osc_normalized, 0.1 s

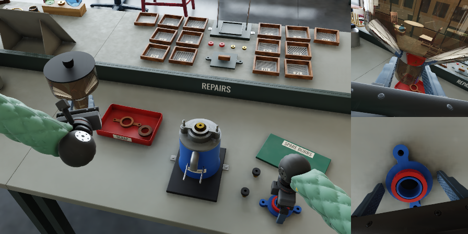R 715 -450 14, 0 0 -100, -100 -7 0, 102. L 668 180 371, 86 48 -16, 49 -87 0, 47. Base. Camera 103 -318 1016, 65 24 -72, 31 -95 -4

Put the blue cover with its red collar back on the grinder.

[-0.002, 0.001, -0.001, 0.000, 0.000, 0.000, -0.13, 0.000, 0.000, 0.000, 0.000, 0.000, 0.000, 0.32, 0.000, 0.000, 0.000]
